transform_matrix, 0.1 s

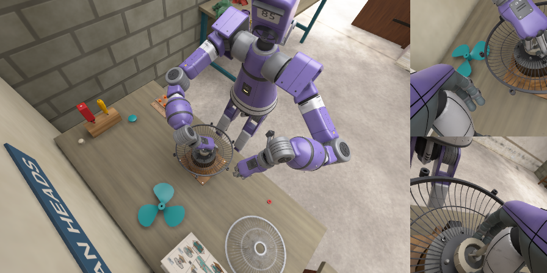R 385 50 160, 0 0 -100, -83 56 0, 45, tips 14 16 124, 24 77 125, 6 76 125, -10 40 63. L 379 277 285, -22 13 -97, -80 54 26, 46, tips 15 -16 124, 24 -77 126, 6 -77 126, -10 -40 66. Base. Camera 744 309 1040, -41 -30 -86, -70 71 8
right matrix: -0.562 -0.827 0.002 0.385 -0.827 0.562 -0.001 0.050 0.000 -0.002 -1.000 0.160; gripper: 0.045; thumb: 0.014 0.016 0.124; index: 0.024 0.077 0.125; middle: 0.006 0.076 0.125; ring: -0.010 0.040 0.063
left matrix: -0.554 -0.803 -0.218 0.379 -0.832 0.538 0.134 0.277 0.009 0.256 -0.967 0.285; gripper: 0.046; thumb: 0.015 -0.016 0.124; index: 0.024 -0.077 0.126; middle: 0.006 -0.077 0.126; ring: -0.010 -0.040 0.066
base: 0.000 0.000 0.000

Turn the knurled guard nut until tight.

right matrix: -0.872 -0.490 0.002 0.385 -0.490 0.872 -0.002 0.049 0.000 -0.002 -1.000 0.159; gripper: 0.031; thumb: 0.017 0.040 0.120; index: 0.023 0.064 0.123; middle: 0.006 0.063 0.122; ring: -0.010 0.040 0.061
left matrix: -0.554 -0.803 -0.218 0.379 -0.832 0.538 0.135 0.277 0.008 0.256 -0.967 0.285; ring: -0.010 -0.040 0.065
